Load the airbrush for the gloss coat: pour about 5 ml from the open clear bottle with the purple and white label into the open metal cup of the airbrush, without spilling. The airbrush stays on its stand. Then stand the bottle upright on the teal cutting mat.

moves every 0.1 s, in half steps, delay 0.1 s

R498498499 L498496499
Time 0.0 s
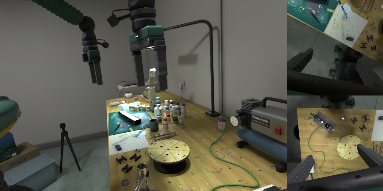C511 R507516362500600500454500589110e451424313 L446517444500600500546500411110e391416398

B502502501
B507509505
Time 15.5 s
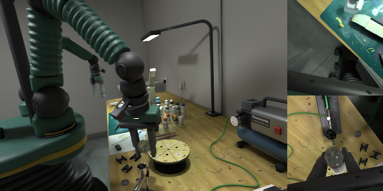C511 R499566360505599516404500530036e442446370 L417552543500600500568500427110e376451485

R498502501506500498500
R499506506512500496500
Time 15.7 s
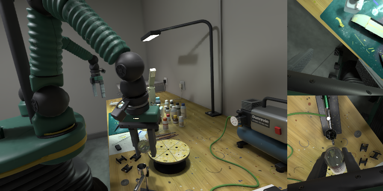C511 R499567360505598517404500530036e442446370 L417552543500600500568500427110e376451485

R499512506515500494500
R500514507518500494500
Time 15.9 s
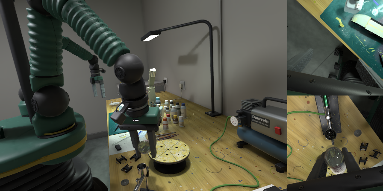C511 R499568361506597521404500529036e443447368 L417552543500600500568500427110e376451485

R500514507520500493500
R499512506521500492500
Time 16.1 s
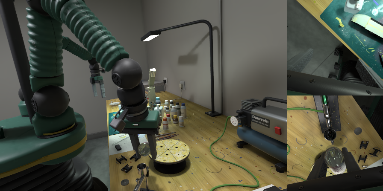C511 R499570362509595530404500530036e445448365 L417552543500600500568500427110e376451485

R496510505518500494500e505514462
R498504504514500495500
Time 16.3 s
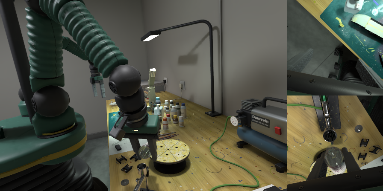C511 R499571362511593535404500530036e446449360 L417552543500600500568500427110e376451485

R498500501508502497500
hold
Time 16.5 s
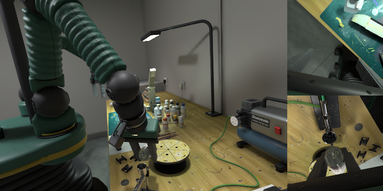C511 R499572362512591539405500530036e446450359 L417552543500600500568500427110e376451485

hold
hold
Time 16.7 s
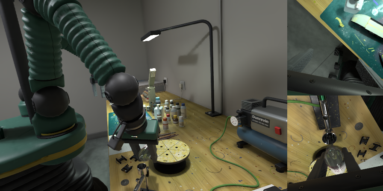C511 R499572362512591540405500530036e446450358 L417552543500600500568500427110e376451485

hold
R498496501508500497500
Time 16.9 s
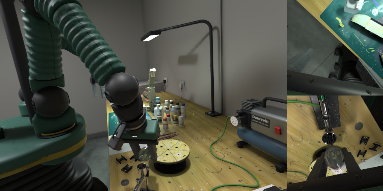C511 R499572362512591539405500530036e446450358 L417552543500600500568500427110e376451485

R498496501514500495500
R498498501515500494500
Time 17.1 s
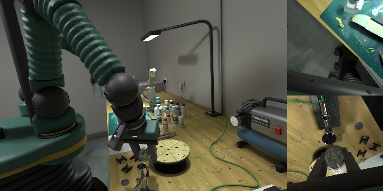C511 R499572363514589544405500530036e446451356 L417552543500600500568500427110e376451485

R500498503514500495500
R500498503512500496500
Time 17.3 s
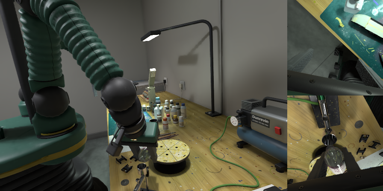C511 R499572363515587547405500530036e446452354 L417552543500600500568500427110e376451485

R500496503510500497500
R498496501508500497500
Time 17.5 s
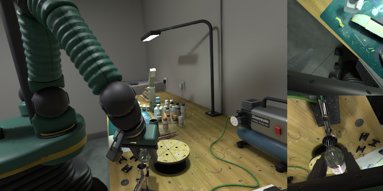C511 R500572363516584551405500530036e447453352 L417552543500600500568500427110e376451485

R497494502506500498500
hold
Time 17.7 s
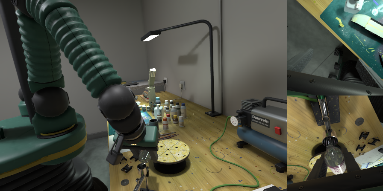C511 R500572363517583554405500530036e447454351 L417552543500600500568500427110e376451485

R497496500502500499500
hold
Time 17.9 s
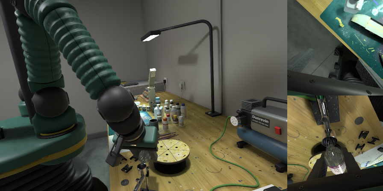C511 R500572363517582554405500530036e446454350 L417552543500600500568500427110e376451485

hold
hold
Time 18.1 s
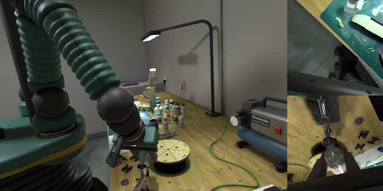C511 R500572363517582554405500530036e446454350 L417552543500600500568500427110e376451485

hold
hold
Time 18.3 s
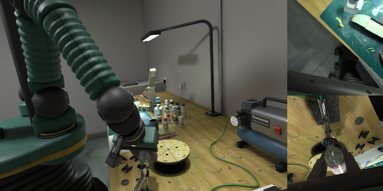C511 R500572363517582554405500530036e446454350 L417552543500600500568500427110e376451485

hold
hold
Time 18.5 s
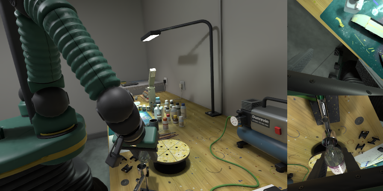C511 R500572363517582554405500530036e446454350 L417552543500600500568500427110e376451485

hold
hold
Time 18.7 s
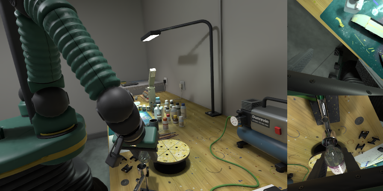C511 R500572363517582554405500530036e446454350 L417552543500600500568500427110e376451485

hold
hold
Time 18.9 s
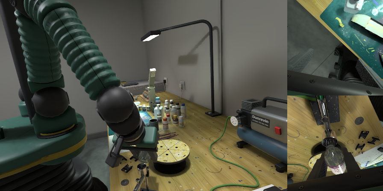C511 R500572363517582554405500530036e446454350 L417552543500600500568500427110e376451485

hold
hold
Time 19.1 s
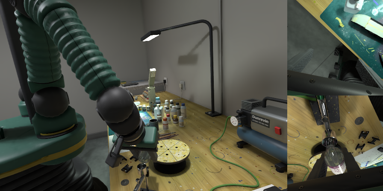C511 R500572363517582554405500530036e446454350 L417552543500600500568500427110e376451485

hold
hold
